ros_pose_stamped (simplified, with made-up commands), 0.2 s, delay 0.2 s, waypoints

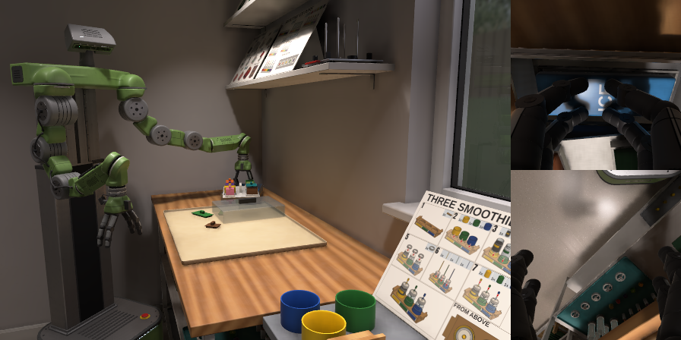R 400 -228 37, 0 0 -100, 0 100 0, 126, tips 18 -74 147, 18 74 147, -18 74 147, -18 -74 147. L 374 703 41, -2 -1 -100, 93 36 -2, 16, tips 18 16 146, 18 -16 147, -18 -16 147, -18 16 146. Base. Camera 1421 -1184 480, -45 88 -16, 89 45 -1
right_pose: {position: {x: 0.3997, y: -0.2284, z: 0.0374}, orientation: {x: 0.000, y: -1.000, z: 0.000, w: 0.001}}
right_gripper: {position: 0.1261}
right_thumb: {thumb_x: 0.0184, thumb_y: -0.0739, thumb_z: 0.1467}
right_index: {index_x: 0.0184, index_y: 0.0737, index_z: 0.1467}
right_middle: {middle_x: -0.0184, middle_y: 0.0737, middle_z: 0.1467}
right_ring: {ring_x: -0.0184, ring_y: -0.0737, ring_z: 0.1467}
left_pose: {position: {x: 0.3741, y: 0.7028, z: 0.0410}, orientation: {x: -0.568, y: -0.823, z: 0.010, w: 0.007}}
left_gripper: {position: 0.0159}
left_thumb: {thumb_x: 0.0180, thumb_y: 0.0162, thumb_z: 0.1462}
left_index: {index_x: 0.0184, index_y: -0.0158, index_z: 0.1471}
left_middle: {middle_x: -0.0184, middle_y: -0.0157, middle_z: 0.1471}
left_ring: {ring_x: -0.0184, ring_y: 0.0155, ring_z: 0.1462}
base: {forward: 0.0000, left: 0.0000, turn_left: 0.000}

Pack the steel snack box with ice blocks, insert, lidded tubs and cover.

right_pose: {position: {x: 0.3997, y: -0.2288, z: 0.0372}, orientation: {x: 0.000, y: -1.000, z: -0.003, w: 0.002}}
right_thumb: {thumb_x: 0.0184, thumb_y: -0.0738, thumb_z: 0.1467}
right_index: {index_x: 0.0184, index_y: 0.0736, index_z: 0.1467}
right_middle: {middle_x: -0.0184, middle_y: 0.0736, middle_z: 0.1467}
right_ring: {ring_x: -0.0184, ring_y: -0.0736, ring_z: 0.1467}
left_pose: {position: {x: 0.3844, y: 0.7049, z: 0.0484}, orientation: {x: -0.568, y: -0.823, z: -0.002, w: -0.002}}
left_gripper: {position: 0.0163}
left_index: {index_x: 0.0184, index_y: -0.0158, index_z: 0.1464}
left_middle: {middle_x: -0.0184, middle_y: -0.0169, middle_z: 0.1472}
left_ring: {ring_x: -0.0184, ring_y: 0.0150, ring_z: 0.1460}
base: {forward: -0.0001, left: 0.0002, turn_left: 0.000}
